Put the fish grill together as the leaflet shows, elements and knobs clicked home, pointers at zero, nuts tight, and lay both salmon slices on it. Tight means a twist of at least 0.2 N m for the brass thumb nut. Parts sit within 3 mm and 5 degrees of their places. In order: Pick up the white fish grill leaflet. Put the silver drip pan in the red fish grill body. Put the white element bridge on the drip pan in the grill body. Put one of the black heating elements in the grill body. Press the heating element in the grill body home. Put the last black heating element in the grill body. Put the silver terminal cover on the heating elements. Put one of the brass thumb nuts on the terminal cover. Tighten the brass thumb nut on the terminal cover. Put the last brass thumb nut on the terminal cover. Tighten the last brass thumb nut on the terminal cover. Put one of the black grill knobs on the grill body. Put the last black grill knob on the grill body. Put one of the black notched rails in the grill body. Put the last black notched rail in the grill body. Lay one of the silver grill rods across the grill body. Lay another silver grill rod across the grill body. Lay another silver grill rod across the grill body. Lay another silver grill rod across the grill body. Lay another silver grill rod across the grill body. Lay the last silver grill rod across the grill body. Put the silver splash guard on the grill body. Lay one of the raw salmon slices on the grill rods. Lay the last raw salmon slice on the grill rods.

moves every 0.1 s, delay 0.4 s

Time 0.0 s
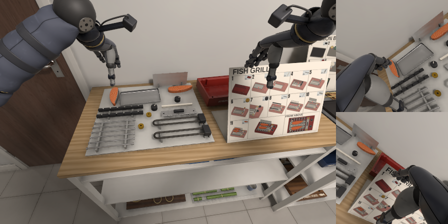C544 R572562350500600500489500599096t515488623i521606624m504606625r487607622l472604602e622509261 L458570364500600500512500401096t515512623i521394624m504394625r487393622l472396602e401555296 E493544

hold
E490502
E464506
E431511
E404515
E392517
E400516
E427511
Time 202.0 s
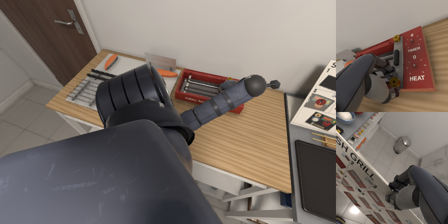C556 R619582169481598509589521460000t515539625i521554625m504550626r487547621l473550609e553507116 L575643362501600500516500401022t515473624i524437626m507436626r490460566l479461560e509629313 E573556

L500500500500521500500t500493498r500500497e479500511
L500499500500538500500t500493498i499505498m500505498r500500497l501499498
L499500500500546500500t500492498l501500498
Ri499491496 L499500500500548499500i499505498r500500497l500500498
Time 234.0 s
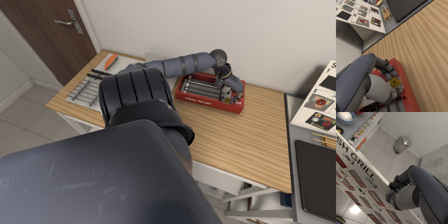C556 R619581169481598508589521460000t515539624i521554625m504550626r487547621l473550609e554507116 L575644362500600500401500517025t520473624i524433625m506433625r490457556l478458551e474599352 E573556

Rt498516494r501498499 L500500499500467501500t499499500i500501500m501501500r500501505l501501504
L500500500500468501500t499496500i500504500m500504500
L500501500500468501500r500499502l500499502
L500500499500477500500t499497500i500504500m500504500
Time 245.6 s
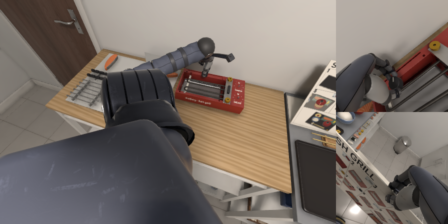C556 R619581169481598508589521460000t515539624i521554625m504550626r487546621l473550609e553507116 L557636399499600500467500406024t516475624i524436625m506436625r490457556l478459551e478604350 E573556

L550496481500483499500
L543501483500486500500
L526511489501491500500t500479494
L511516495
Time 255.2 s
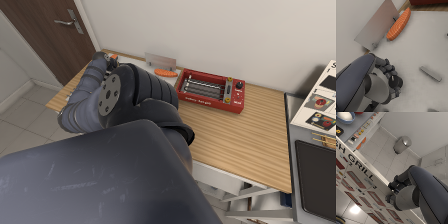C556 R619581169481598509589521460000t515538624i522553625m504550626r487547621l473550609e553507116 L450658405500600500434500425024t515472624i524433625m506433624r490460562l479460556e431604310 E573556

L519472495500498500500l500499498
L533480491500496500500r499499498
L545489488500494500500
L551495487500493499500
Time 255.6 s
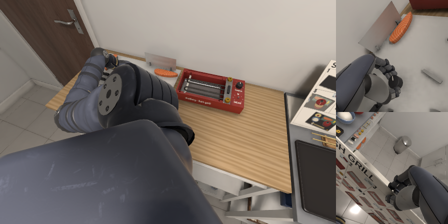C556 R619581169481598508589521460000t515538624i522553625m504550626r487547621l473550609e553507116 L450651405500600500434500425024t515472624i524433625m506433625r490460559l479460553e429602310 E573556

L551496486500493499500r500498499l500499500
Rt499516494i498491496r501497498 L550496486499493500500
L550496486499494500500
L551495487500494499500
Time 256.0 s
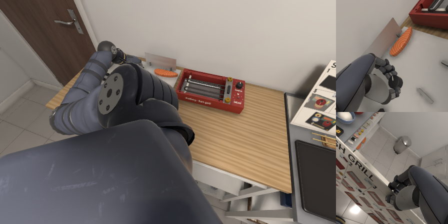C556 R619581169481598508589521460000t515538624i522553625m504550626r487547621l473550609e554507116 L467642400499600501440500420024t515472624i524433625m506433625r490458556l479459551e429604307 E573556

L550495487500493499500
L550496487500493500500
Ri500490496r500499500 L550496487500493500500
L550496486500493500500
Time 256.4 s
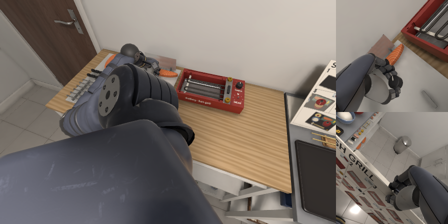C556 R619581169481598508589521460000t515539624i520553625m504550626r488546621l473550609e554507116 L487641395500600500448500415024t515472624i524433625m506433625r490457556l478458551e433607308 E573556

L550496486499493500500
Rr501497499 L551495487499494500500
L551495487500494500500
L550496486500493500500
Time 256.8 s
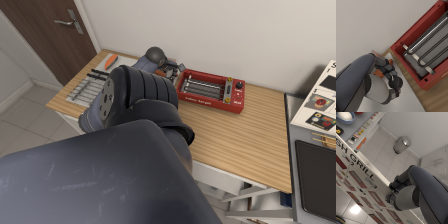C556 R619581169481598508589521460000t515539624i520553625m504550626r488546621l473550609e553507116 L509639389500600501457500410024t515472624i524433625m506433625r490457556l478458551e443614314 E573556

L550496486500493500500
L550495486500494500500
L550495486500494499500
L550496487500493499500
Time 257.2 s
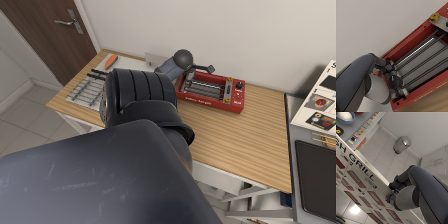C556 R619581169481598508589521460000t515538624i521553625m504550626r488546622l473550609e553507116 L532637383500600500467500406024t515472624i524433625m506433625r490457556l478458551e458619323 E573556

L550496487500493500500
L550495486500494500500
L550496486500494500500
L548499487500494500500
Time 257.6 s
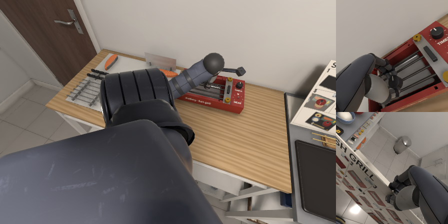C556 R619581169481598508589521460000t515538624i521553625m504550626r488546622l473550609e553507116 L554635377500600500477500403024t515472624i524433625m506433625r490457556l478458551e479622330 E573556

L543503488500494499500
L529510492500496499500
L513516496
L503512499
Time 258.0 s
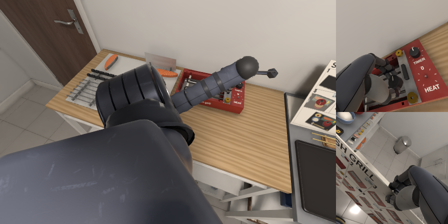C556 R619581169481598508589521460000t515538624i521553625m504550626r488546622l473550609e553507116 L576633371499600500487500401024t515472624i524433625m506433625r490457556l478458551e503622330 E573556

L499504500
hold
hold
hold
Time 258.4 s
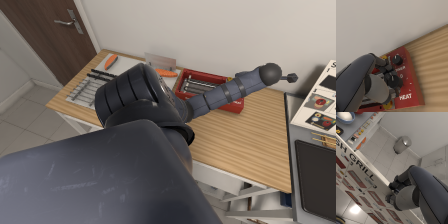C556 R619582169481598509589521460000t515538624i521553625m504550626r488546622l473550609e553507116 L590637367500600500493500400024t515472624i524433625m506433625r490457556l478458551e515621326 E573556

L500500500500499500500
L499503500500500501500
L500508500499502501500
L500510500499502501500
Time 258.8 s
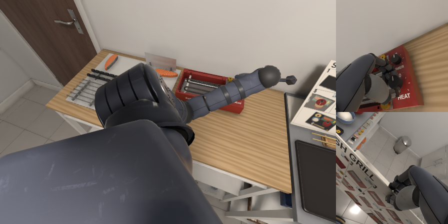C556 R619581169481598509589521460000t515538624i521553625m504550626r488546622l473550609e553507116 L590638367500600500493500400024t515472624i524433625m506433625r490457556l478458551e515621326 E573556

L500510500
L499509500
L499509500
L500508500t501481494
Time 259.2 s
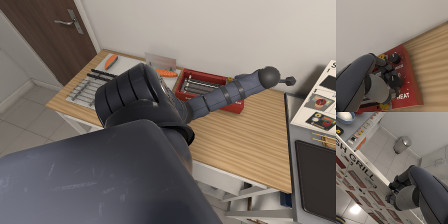C556 R619581169481598509589521460000t515538624i521553625m504550626r488546622l473550609e553507116 L590640367499600500492500400024t515472624i524433625m506433625r490457556l478458551e515622325 E573556

L500508500
L500511500
L500512500
L499512500
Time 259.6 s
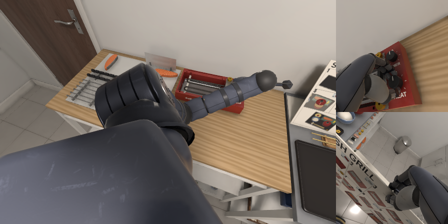C556 R619581169481598509589521460000t515538624i521553625m504550626r488546622l473550609e553507116 L590644367499600500492500400024t515473624i524433625m506434625r490457556l478458551e514623325 E573556

hold
L499504500
L499499500
L499496500t500490498i499504499m500505499
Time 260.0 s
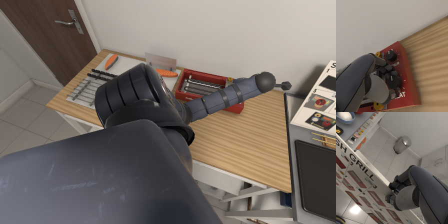C556 R619581169481598509589521460000t515538624i521553625m504550626r488546622l473550609e554507117 L590646367499600500492500400022t515472624i524435624m506434624r490457556l478458551e514623324 E573556

L499496500t500500499i500501500m500501500
L499496500t500501500i500499500m500499500
Lt500502500i500497500m500497500
Lt500503500i500496500m500496499
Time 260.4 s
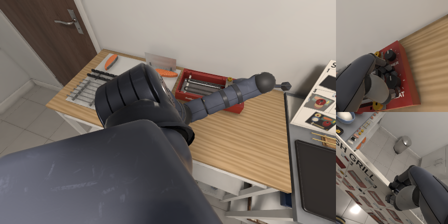C556 R619581169481598509589521460000t515538624i521553625m504550626r488546622l473550609e553507116 L590645367499600500492500400023t515472624i524435625m506434625r490457556l478458551e514623324 E573556

Lt500505500i500494500m500495500r500501502l500501501
Lt500505500r500504503l500501503
Li500496500m500497500r500501505l500501503
L499499500r500501503l501501506
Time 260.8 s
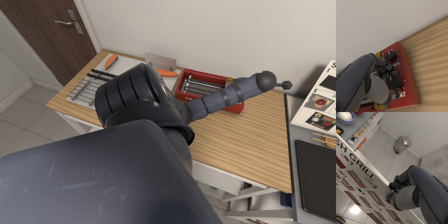C556 R619581169481598509589521460000t515538624i521553625m504550626r488546622l473550609e553507116 L590644367499600500492499400027t515474624i524433625m506432625r490457556l478458551e514623324 E573556

L499491500m501499500r500499505
L500484500t500496501i500503501m501503501r500501506l501501505
L501486501500499499500i500504501m500504501
L500492501500498499500i500505500m500505500
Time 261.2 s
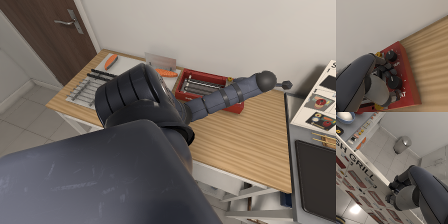C556 R619581169481598508589521460000t515538624i521553625m504550626r488546622l473550609e553507116 L590644367499600500492499400037t515479624i524427625m506427625r490460559l478459554e514623324 E573556

L500496500t500495500i500507500m500506500
Rt500516494m501497499 Lt500495500i500507500m500506500
Lt500495500i500506500m500505500
Lt500495500i500507500m500506500
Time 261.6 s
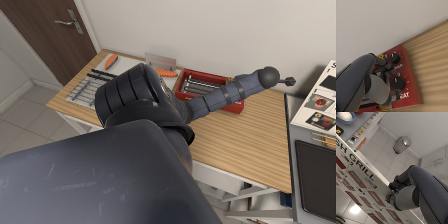C556 R619581169481598509589521460000t515538624i521553625m504550626r488546622l473550609e553507116 L590639367499600500493500400032t515476625i524429626m506429626r490460566l479461560e516622325 E573556

Lt500495500i500507500m500506500
Lt500495500i500507500m500506500
Lt500495500i499507500m500506500
Lt500495500i499507500m500506500
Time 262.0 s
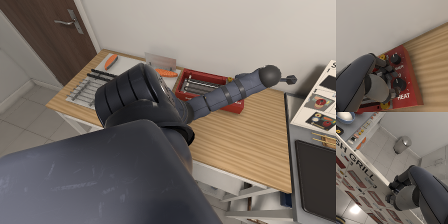C556 R619581169481598509589521460000t515538624i521553625m504550626r488546622l473550609e553507116 L590638367500600500493500400021t515472625i524436626m506435626r490460566l479461560e516621325 E573556

Lt500495500m500506500
Lt500495500m500505500
Lt500494499
Li500502499m500503499
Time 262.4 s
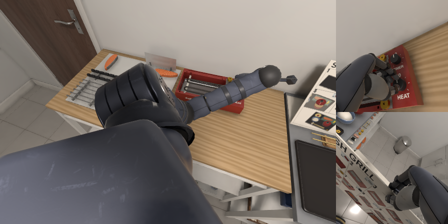C556 R619581169481598509589521460000t515538624i521553625m504550626r488546622l473550609e553507116 L590638367500600500493500400007t515466625i524444626m506443626r490460566l479461560e516622325 E573556

L499502500t500492497i499504498m499504498r500500498l500500498e498499503
L499504500t501491497i499505498m499505497r500500497
L500505501t500496499i500502499m500502499r500500497l501500497
L500505501r500500497
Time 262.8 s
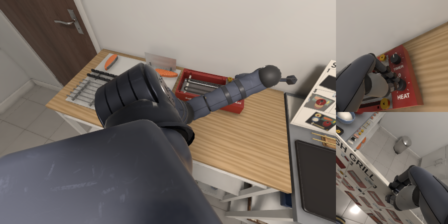C556 R619581169481598509589521460000t515538624i521553625m504550626r488546622l473550609e553507116 L590638367500600500493500400000t515460625i523449626m506449626r490460566l479461560e516622325 E573556

L500506500l500500498
L499507500t501494498i499503499m500503499r500499498l500499498
L499509500t501488496i498506498m499505497
L500512500t502484493i497508497m499508496r500499498l500499498
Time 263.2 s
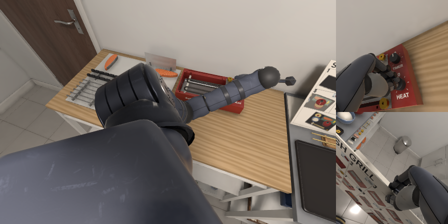C556 R619581169481598509589521460000t515538624i521553625m504550626r488546622l473550609e553507116 L590640367499600500493500400000t515458624i524450625m506450625r490460563l479461558e515621326 E573556

L500514500r500500497l500499498
L499515500r500499497l500499498
L501502502500500500500l500499498
L500502501499500501500
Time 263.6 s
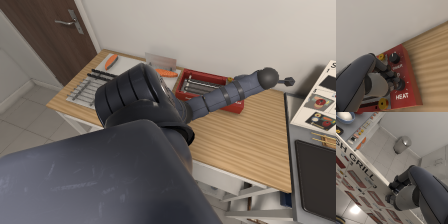C556 R619581169481598509589521460000t515538624i521553625m504550626r488546622l473550609e554507117 L590641368500600500493500400000t515458624i524450625m506450625r490459561l479460555e515622326 E573556

L500502501r499499498l500500498
hold
Ll500500499
Lr500499499
